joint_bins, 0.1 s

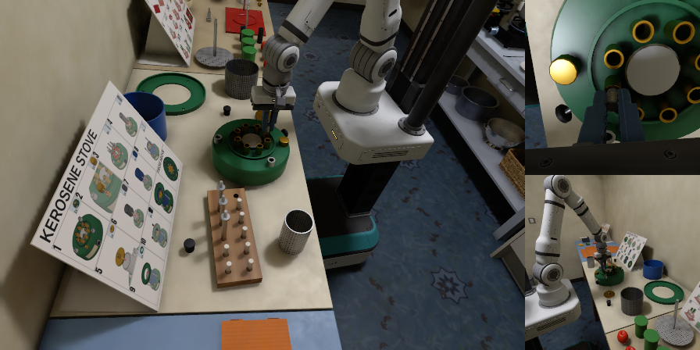R joints -22 15 130 0 34 114, 416 141 114, 0 0 -100, 100 -5 0, 11. Torso joints 474. Base. Camera 683 846 722, -25 -63 -73, -96 23 13

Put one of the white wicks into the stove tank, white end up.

128 128 128 128 128 128 51 128 128 128 128
